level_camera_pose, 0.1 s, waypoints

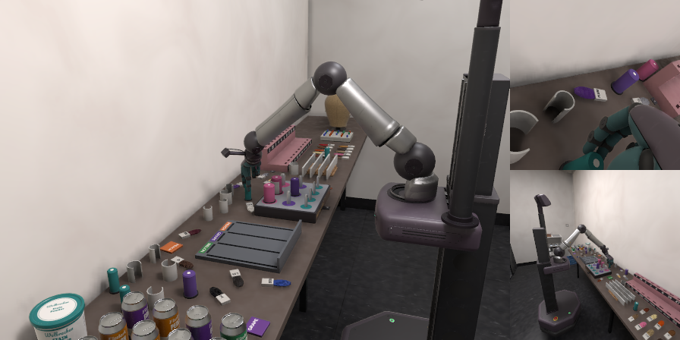R -46 584 1497, 0 100 1, -18 0 98, 19, tips 15 28 124, 24 62 125, 6 63 126, -10 40 64, -22 40 58. Base. Camera 642, -1 33 94, 100 3 0
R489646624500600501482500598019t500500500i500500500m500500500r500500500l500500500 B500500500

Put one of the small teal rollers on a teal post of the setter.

R491631624501600501494499600005t501508498i499496499m500496498r500500497l501500498
